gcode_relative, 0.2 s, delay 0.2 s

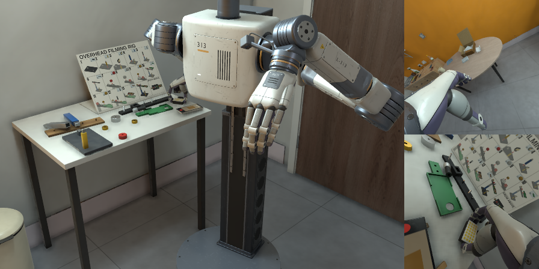R -389 -524 18, -5 -1 -100, 25 -97 0, 55, tips 15 10 125, 24 79 126, 6 80 126, -10 40 66, -21 39 59. L 520 347 433, 0 0 -100, -100 0 0, 96, tips 15 12 123, 21 -106 124, 4 -106 125, -13 -107 122, -28 -104 102. Base. Camera 1275 680 841, -76 -48 -45, -54 84 0

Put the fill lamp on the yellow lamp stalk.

T1 G91 G1 X0.0 Y0.0 Z0.0 A0.0 B0.0 C0.0 S36.7
T1 M100 (thumb) 1.4 16.4 -1.6
T1 M100 (index) -0.3 -3.7 -1.0
T1 M100 (middle) -0.2 -8.3 -1.1
T1 M100 (ring) 0.0 0.6 -2.5
T1 M100 (little) -0.2 0.0 -2.0
